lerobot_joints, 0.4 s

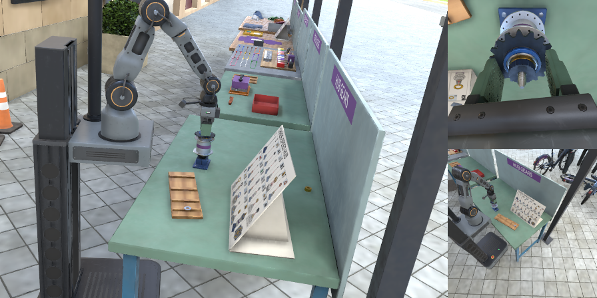R joints -10 13 131 0 36 11, 386 56 1002, 0 0 -100, 2 100 0, 58. Torso joints 578. Base. Camera 227 -1645 1617, 13 92 -37, 99 -10 11
{"j1.pos": -9.9, "j2.pos": 12.6, "j3.pos": 131.2, "j4.pos": -0.2, "j5.pos": 36.4, "j6.pos": 11.4, "grip.pos": 61, "t1.pos": 578.5, "forward.pos": 0.0, "left.pos": 0.0, "turn_left.pos": 0.0}

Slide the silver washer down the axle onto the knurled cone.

{"j1.pos": -9.6, "j2.pos": 9.3, "j3.pos": 130.8, "j4.pos": -0.1, "j5.pos": 39.9, "j6.pos": 11.1, "grip.pos": 61, "t1.pos": 578.4, "forward.pos": 0.0, "left.pos": 0.0, "turn_left.pos": 0.0}
